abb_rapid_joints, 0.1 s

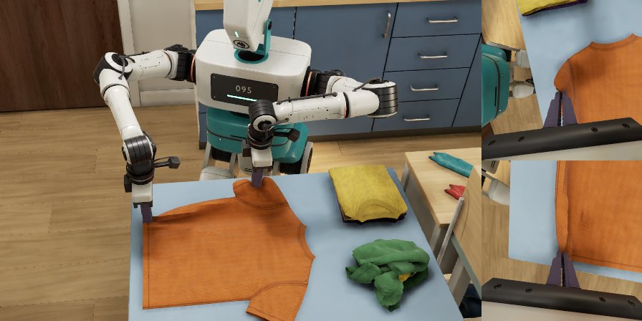R joints 116 18 -122 66 -56 87 -74, 543 -156 858, -10 -4 -99, 92 38 -10, 4. L joints 124 31 -107 102 128 -87 -2, 382 104 916, -14 -6 -99, 91 37 -16, 5. Torso joints 206. Base. Camera 1548 369 2037, -73 -19 -66, -27 96 2
T_ROB_R: MoveAbsJ [116.0,17.9,-121.6,66.2,-56.1,86.6,-73.9], vmax, fine, tool0;
T_ROB_R: g_MoveTo 4.0;
T_ROB_L: MoveAbsJ [124.4,31.4,-106.9,102.5,127.8,-86.7,-2.5], vmax, fine, tool0;
T_ROB_L: g_MoveTo 4.7;
Set_torso [205.7];
Set_base [0.0,0.0,0.0];

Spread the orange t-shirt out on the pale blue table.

T_ROB_R: MoveAbsJ [114.8,15.3,-121.4,61.1,-55.5,89.4,-75.8], vmax, fine, tool0;
T_ROB_R: g_MoveTo 0.5;
T_ROB_L: MoveAbsJ [122.8,30.8,-106.3,95.1,129.0,-91.0,-7.5], vmax, fine, tool0;
T_ROB_L: g_MoveTo 6.7;
Set_base [-0.2,0.0,0.0];
